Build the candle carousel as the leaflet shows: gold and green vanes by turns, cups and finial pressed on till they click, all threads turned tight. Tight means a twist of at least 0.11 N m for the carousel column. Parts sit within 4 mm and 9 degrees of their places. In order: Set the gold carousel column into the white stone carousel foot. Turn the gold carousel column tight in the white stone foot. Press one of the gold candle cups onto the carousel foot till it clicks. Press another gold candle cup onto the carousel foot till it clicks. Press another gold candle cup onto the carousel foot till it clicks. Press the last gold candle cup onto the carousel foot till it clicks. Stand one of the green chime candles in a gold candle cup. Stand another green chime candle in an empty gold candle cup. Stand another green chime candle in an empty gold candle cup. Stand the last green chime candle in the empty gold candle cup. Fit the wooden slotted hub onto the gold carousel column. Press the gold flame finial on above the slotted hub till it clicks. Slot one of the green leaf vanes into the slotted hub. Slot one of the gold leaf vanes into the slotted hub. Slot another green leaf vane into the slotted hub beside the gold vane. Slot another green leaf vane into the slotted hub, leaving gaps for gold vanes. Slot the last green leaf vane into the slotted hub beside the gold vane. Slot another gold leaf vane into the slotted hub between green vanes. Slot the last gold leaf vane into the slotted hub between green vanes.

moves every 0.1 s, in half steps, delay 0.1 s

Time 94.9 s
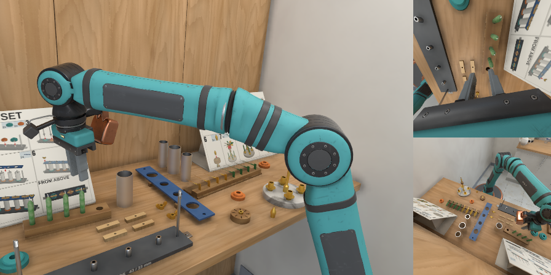C519 R425592428506600507423500564028

R377514460491514511500
R390528464491514511500
R426542476
R462544487
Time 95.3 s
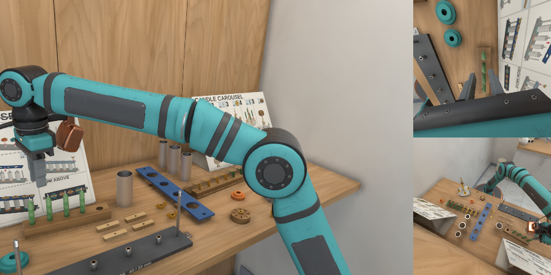C519 R404596421501600501429500570028

R490532496
hold
hold
hold
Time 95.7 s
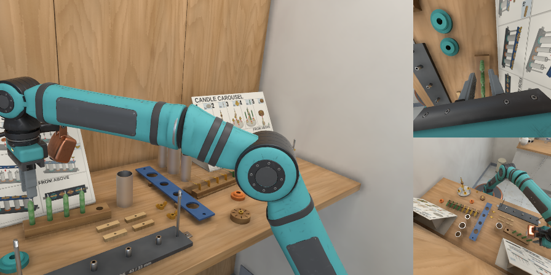C519 R401601420500600500429500571028

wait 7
R504496501
R504494501
hold
hold
hold
R501510499
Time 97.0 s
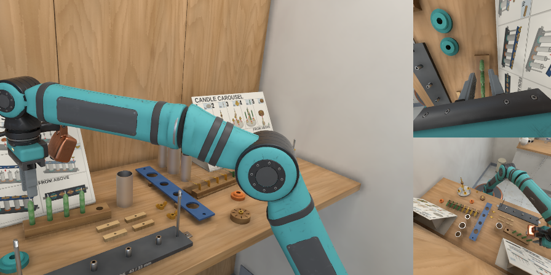C519 R401601420500600500429500571028

R501522499
R501542499
R503552500
R503550500
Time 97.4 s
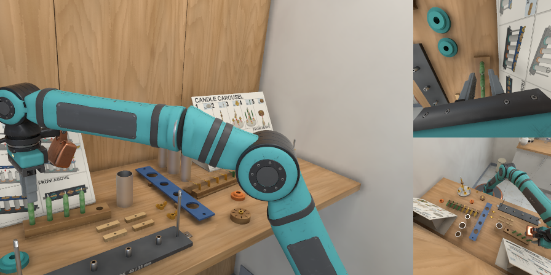C519 R401606420500600500429500571028

R503540500
R503520500
R503508500
hold
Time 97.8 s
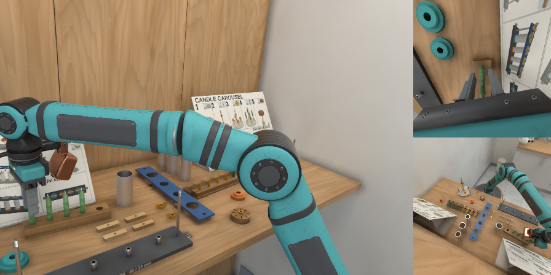C519 R401613420500600500429500571028

R503496500499500501480
hold
hold
hold
